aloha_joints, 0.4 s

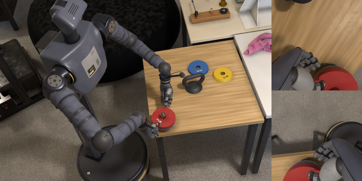R joints 67 23 -118 98 50 -43 -161, 428 12 78, 24 78 -57, -10 -57 -82, 34, tips 15 22 124, 21 71 125, 4 71 125, -13 72 122, -27 74 109. L joints 0 37 -23 104 48 -74 123, 411 189 79, 17 -82 -55, 5 -55 83, 34, tips 15 -22 124, 21 -71 125, 4 -71 125, -12 -72 121, -27 -74 109. Torso joints 811. Base. Camera 974 -872 1640, -38 53 -76, 89 44 -14
[-0.007, 0.638, -0.395, 1.812, 0.831, -1.295, 2.145, 0.36, 0.015, -0.022, 0.124, 0.021, -0.071, 0.125, 0.004, -0.071, 0.125, -0.012, -0.072, 0.121, -0.027, -0.074, 0.109, 1.170, 0.406, -2.052, 1.705, 0.869, -0.748, -2.818, 0.35, 0.015, 0.022, 0.124, 0.021, 0.071, 0.125, 0.004, 0.071, 0.125, -0.013, 0.072, 0.122, -0.027, 0.074, 0.109, 0.811, 0.000, 0.000, 0.000]

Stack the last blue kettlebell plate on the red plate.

[-0.017, 0.726, -0.377, 1.901, 0.843, -1.334, 2.158, 0.88, 0.015, 0.006, 0.124, 0.021, -0.098, 0.126, 0.004, -0.099, 0.125, -0.012, -0.096, 0.121, -0.028, -0.098, 0.106, 1.202, 0.431, -2.049, 1.793, 0.861, -0.790, -2.796, 0.35, 0.015, 0.022, 0.124, 0.021, 0.071, 0.125, 0.004, 0.071, 0.125, -0.012, 0.072, 0.122, -0.027, 0.074, 0.109, 0.811, 0.000, 0.000, 0.000]
